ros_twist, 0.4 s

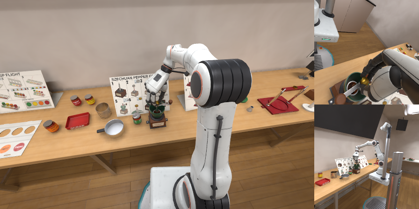R 524 146 1014, 0 1 -100, -64 77 1, 19, tips 21 46 176, 35 86 178, 9 86 177, -14 61 79, -31 60 72. Base. Head -1 48. Camera 20 155 1551, 67 -1 -74, -2 -100 0

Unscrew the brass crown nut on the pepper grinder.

twist: {linear: {x: 0.000, y: -0.001, z: 0.000}, angular: {x: -0.01, y: 0.00, z: -0.04}}
gripper: {position: 0.025}
thumb: {thumb_x: 0.002, thumb_y: -0.015, thumb_z: 0.003}
index: {index_x: -0.001, index_y: 0.013, index_z: 0.003}
middle: {middle_x: 0.000, middle_y: 0.011, middle_z: 0.003}
ring: {ring_x: 0.000, ring_y: 0.000, ring_z: 0.000}
little: {little_x: 0.000, little_y: 0.000, little_z: 0.000}
cmd_vel: {linear: {x: 0.000, y: 0.000}, angular: {z: 0.000}}
head: {pan: 0.00, tilt: 0.00}
